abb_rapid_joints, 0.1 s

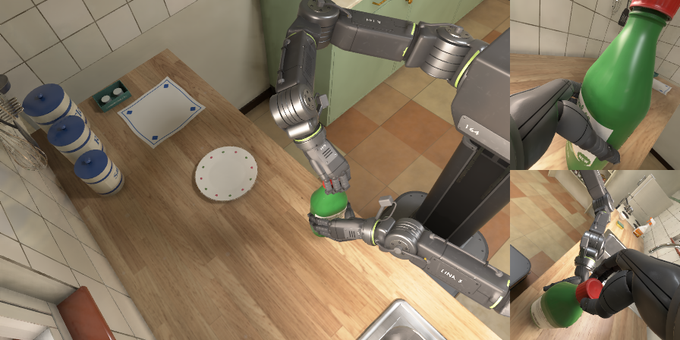R joints 111 58 -99 100 131 -73 -53, 465 -188 264, 0 0 -100, -5 100 0, 29, tips 13 19 104, 17 59 105, 4 61 105, -10 55 102, -23 57 92. L joints 64 18 -86 97 42 -25 94, 467 -183 109, -28 -80 -53, -94 34 -1, 81, tips 12 9 104, 17 -90 102, 3 -88 106, -11 -86 103, -23 -86 87. Torso joints 791. Camera 779 56 964, -25 -46 -85, -76 64 -12
T_ROB_R: MoveAbsJ [110.5,58.1,-98.7,100.4,131.4,-73.4,-53.3], vmax, fine, tool0;
T_ROB_R: g_MoveTo 28.7;
T_ROB_R: Set_thumb [12.6,18.8,104.0];
T_ROB_R: Set_index [17.2,59.4,105.4];
T_ROB_R: Set_middle [4.1,60.8,105.0];
T_ROB_R: Set_ring [-10.2,54.7,102.2];
T_ROB_R: Set_little [-23.5,56.5,91.6];
T_ROB_L: MoveAbsJ [64.1,18.0,-86.2,97.0,42.3,-25.2,94.0], vmax, fine, tool0;
T_ROB_L: g_MoveTo 80.6;
T_ROB_L: Set_thumb [12.3,8.8,103.6];
T_ROB_L: Set_index [17.5,-90.2,102.4];
T_ROB_L: Set_middle [3.4,-87.9,106.0];
T_ROB_L: Set_ring [-10.6,-86.0,102.7];
T_ROB_L: Set_little [-23.2,-86.0,86.8];
Set_torso [790.8];

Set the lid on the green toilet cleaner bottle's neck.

T_ROB_R: MoveAbsJ [114.5,63.0,-101.5,109.6,120.6,-63.1,-29.0], vmax, fine, tool0;
T_ROB_R: g_MoveTo 13.8;
T_ROB_R: Set_thumb [15.6,49.8,93.0];
T_ROB_R: Set_index [16.2,42.4,100.4];
T_ROB_R: Set_middle [4.1,50.8,102.0];
T_ROB_R: Set_little [-23.4,56.8,91.5];
T_ROB_L: MoveAbsJ [64.3,17.9,-86.3,97.0,42.6,-25.4,94.0], vmax, fine, tool0;
T_ROB_L: g_MoveTo 71.3;
T_ROB_L: Set_thumb [13.3,-20.2,106.6];
T_ROB_L: Set_index [16.5,-77.2,105.4];
T_ROB_L: Set_middle [3.4,-74.9,107.0];
T_ROB_L: Set_ring [-9.6,-77.0,104.7];
T_ROB_L: Set_little [-23.2,-86.2,86.8];
